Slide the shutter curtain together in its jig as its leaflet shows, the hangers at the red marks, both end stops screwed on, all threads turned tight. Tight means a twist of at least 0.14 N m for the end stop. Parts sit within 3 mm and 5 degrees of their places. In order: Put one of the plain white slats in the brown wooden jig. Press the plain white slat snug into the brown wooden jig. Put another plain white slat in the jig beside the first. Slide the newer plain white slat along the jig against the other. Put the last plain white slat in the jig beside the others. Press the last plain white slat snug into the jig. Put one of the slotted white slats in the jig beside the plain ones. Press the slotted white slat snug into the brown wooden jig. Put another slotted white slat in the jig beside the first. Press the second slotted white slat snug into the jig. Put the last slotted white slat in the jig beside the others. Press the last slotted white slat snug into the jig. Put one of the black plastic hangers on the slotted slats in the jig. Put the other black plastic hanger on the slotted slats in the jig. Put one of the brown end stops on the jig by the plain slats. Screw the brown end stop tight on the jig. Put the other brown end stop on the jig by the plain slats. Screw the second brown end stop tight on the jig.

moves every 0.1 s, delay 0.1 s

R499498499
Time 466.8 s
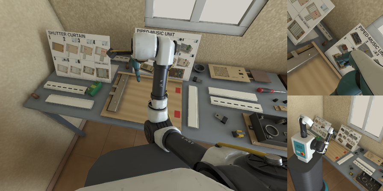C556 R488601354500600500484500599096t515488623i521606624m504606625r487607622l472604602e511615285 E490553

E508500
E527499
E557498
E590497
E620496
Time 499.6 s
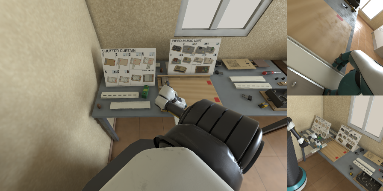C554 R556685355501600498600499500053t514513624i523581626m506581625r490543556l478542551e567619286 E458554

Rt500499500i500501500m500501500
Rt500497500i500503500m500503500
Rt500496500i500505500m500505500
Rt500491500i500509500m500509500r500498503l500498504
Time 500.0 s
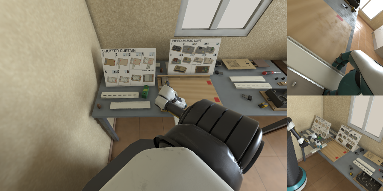C554 R555684355500600499600500500059t515510625i524584626m506584625r490543556l478542551e567619286 E458554

Rt500493500i500506500m500506500r500497504l500499503
Rt500496500r500498506l501498505
R499497500r500499503l501499503
R499490500t500501500r500500502
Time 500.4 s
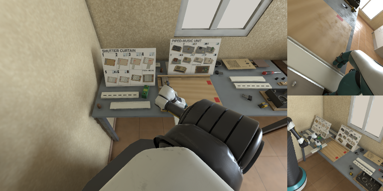C554 R556684355500600498600500500073t515502625i524590626m506591625r490540561l478540555e567619286 E458554

R499482497501499499500r500500502l500500502
R501480489504494498500
R502484478506488496500r500500502l500500502
R503490466509481494500r500500502
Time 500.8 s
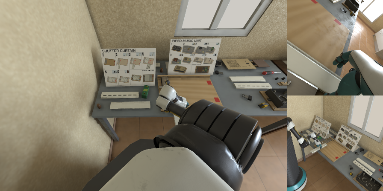C554 R556678352503600502600497506072t515503625i524590626m506591625r490540564l478539558e572616285 E458554

R504493458511477491500r500500502l501500502
R504494455512475489500
R504495455512474488500
R504495454511474486500
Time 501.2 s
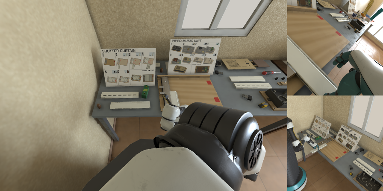C554 R558675337512597519592482536072t515503625i524590626m506591625r490540566l479539560e578614262 E458554

R504496456510476485500
R503498461509479486500
R502502469507483489500
R501511482504489493500
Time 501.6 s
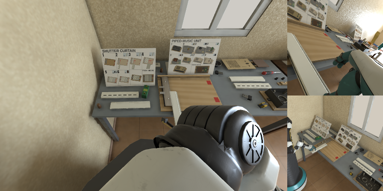C554 R561674321522590537570459558072t515503625i524590626m506591625r490540566l479539560e578607235 E458554

R500518495
R498514509
R498505517
R498499525
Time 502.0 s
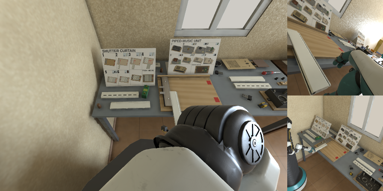C554 R561679320523588541565455561072t515503625i524590626m506591625r490540566l479539560e576607232 E458554

R498498530
R498498536
R498499541500500499500
R497499545
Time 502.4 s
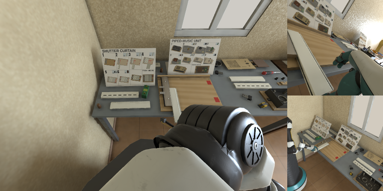C554 R561680336523588541565455561072t514503625i524590626m506591625r490540566l479539560e578612246 E458554

R497498544
R497498544
R498498543
R497498537
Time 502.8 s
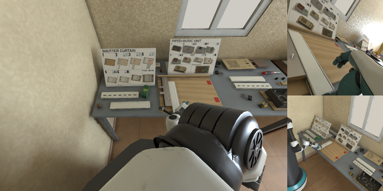C554 R560680351523588541564455562072t514503625i524590626m506591625r490540566l479539560e577615256 E458554

R497498530
R496498521
R496498514
R497498506
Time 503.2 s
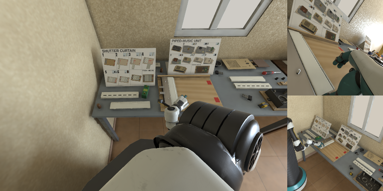C554 R559679363523588541564455562072t514503625i524590626m506591625r490540566l479539560e575617266 E458554

R498499502t501500500
hold
Rt503501500
R498498500
R498492494t504502500
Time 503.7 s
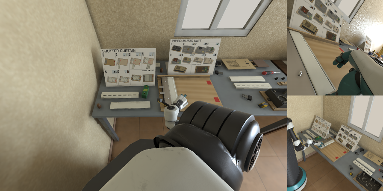C554 R559679364523588541564454562073t513502624i524590626m506591625r490540566l479539560e574618268 E458554

R499485489
R498476489t502501500
R495470493500499500500t499497500i500503500m500503500
R486475496500495501500
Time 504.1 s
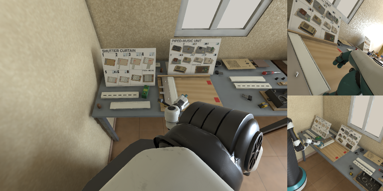C554 R559674360523588541564454561072t517504624i524590626m506591625r490540566l479539560e578615266 E458554

R476484497500492502500t499497500
R464492496500488503500
R457494495500486503500
R463496496501489502500
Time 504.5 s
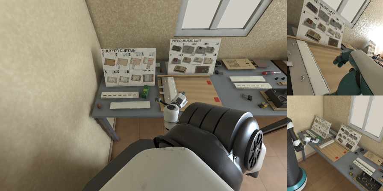C554 R550667359516589543559456568078t515501624i524593626m506593625r490540566l479539560e579614264 E458554

R472497497501491501500
R473499498500491501500
R466500497500489500500
R456502495501487500500
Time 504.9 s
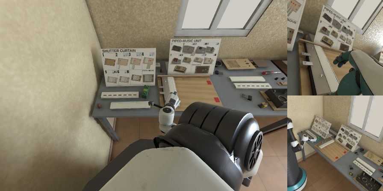C554 R537666358508589545549457576078t515500624i524593626m506593625r490540566l479539560e573618259 E458554

R450504494501485499500
R456504495500487499500
R469503497500490499500
R485502499
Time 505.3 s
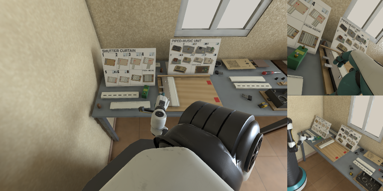C554 R519668356501588547534456583078t515500624i524593626m506593625r490540566l479539560e561625252 E458554

hold
R499499500
hold
B500500501
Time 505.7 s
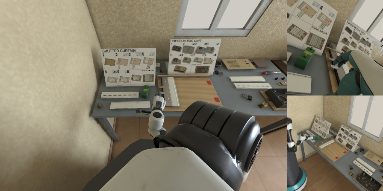C554 R515668355499588547530455584078t515500624i524593626m506593625r490540566l479539560e559626251 E458554

B502502510
B505504525
B508507543
B511509557
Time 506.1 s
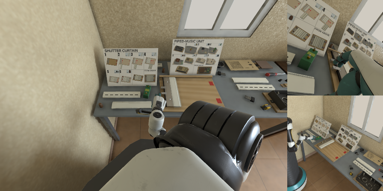C554 R515668355499588547530455584078t515500624i524593626m506593625r490540566l479539560e558626251 E458554

B513511566
B513512568
B512511563
B510509555
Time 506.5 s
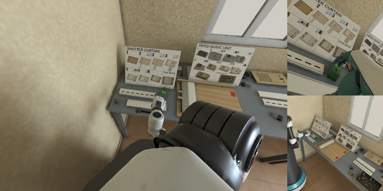C554 R515669355499588547530456585078t515500624i524593626m506593625r490540566l479539560e558626250 E458554

B507506539
B503503520
hold
hold
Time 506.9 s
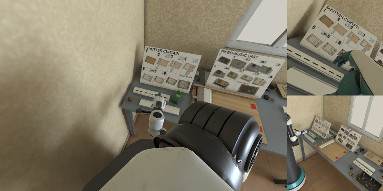C554 R516668355499588547530456584078t515500624i524593626m506593625r490540566l479539560e560626251 E458554

hold
hold
hold
R501503503495500500500t500503500i500497500m500497500
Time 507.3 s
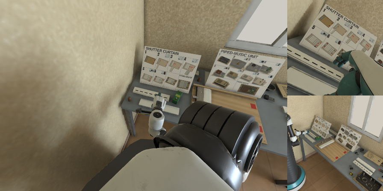C554 R515668355499588547530455584078t515500624i524593626m506593625r490540566l479539560e558626251 E458554

R506509506489500499500
R511516510482500499500t500501500i500501500m500500499
R514521512476500499500t500506501i500499500m500498500l500500499
R514522513474500499500t499501500m500499500l500499500
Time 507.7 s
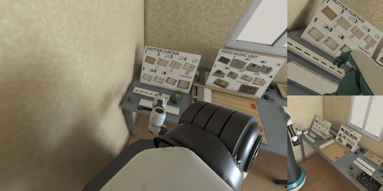C554 R518673357499594534530468590074t516503624i524591626m506591625r490540566l479539560e561626256 E458554

R512522511476500499500t500505500i500499500m500497500l500500499
R508519507484500499500t500509500i500497500m500495500r500500497l500500498
R504517503491500499500t500498500i500499500m500501500r500500501l500500501
R501515500m500502500r500500501l500500501
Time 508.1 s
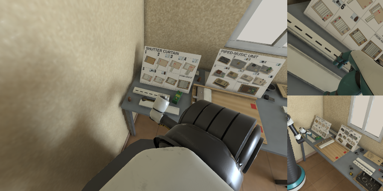C554 R523682360500600503529497596065t515509625i523590626m506588625r490540565l479539559e564624270 E458554

R499512499499500500500t500502499i500497499m500495500
R499507499t500503499m500495500
R499502500t500504500i500496500m500495500
Rt500505500i500494500m500495500
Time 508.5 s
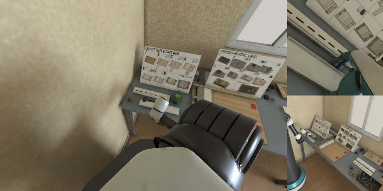C554 R524688360500600500529500596061t515510624i523586625m506585625r490540566l478539560e562625271 E458554

Rm500495500
Rt500499500i500495500m500499500
Rt500504500i500499500m500498500
Rt500511499i500497500m500496499r500500498l501500498
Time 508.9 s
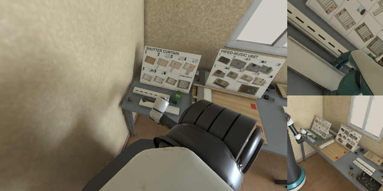C554 R524688360500600500529500596057t515510624i523582625m506582625r490540566l478539560e562625271 E458554

Rt501518499i500494500m500493499r500500497
Rt501517498r500500497l501500497
R499498500t501517498i499491499m500491498r500500497
R499492500t501516498r500500497l501500497
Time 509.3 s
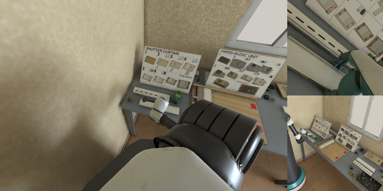C554 R524688360500600500529500596054t515513624i524582626m506582625r490540563l479539557e562625271 E458554

R499485500r500500497
R499476500r500500497l500500498
R499472500r500501497l500500498
R499474500
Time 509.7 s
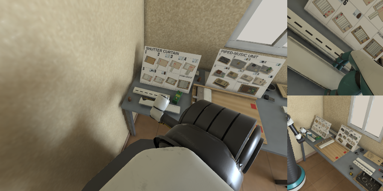C554 R524681360500600500529500596054t515513624i523582625m506582625r490540559l479539554e564624271 E458554

R498480500r500501498l500501498
R498489500
R499495500
R499498500r499501499l500501499
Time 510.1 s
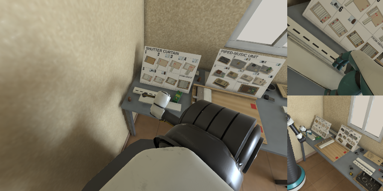C554 R524675360500600500529500596054t515513624i523582625m506582625r490541557l479540552e568622274 E458554

hold
R499498499500501500500
R503493497500505500500r500502499l500501500
R506487494501510500500
R507485494501511500500
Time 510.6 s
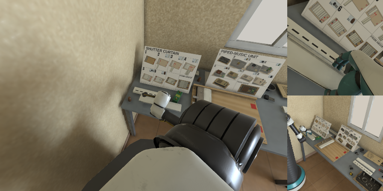C554 R524674360500600500532500595054t515513624i523582625m506582625r490542556l478541551e568621274 E458554

R507487494501511500500
R507488494501510499500
R506488494501510499500
R506488495500510500500
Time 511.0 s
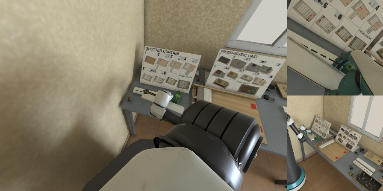C554 R528669357500600502546498589054t515513624i523582625m506582625r490543556l478542551e570620274 E458554

R506489495500510500500
R506489494500510500500
R506489494501510500500
R506490494501510500500
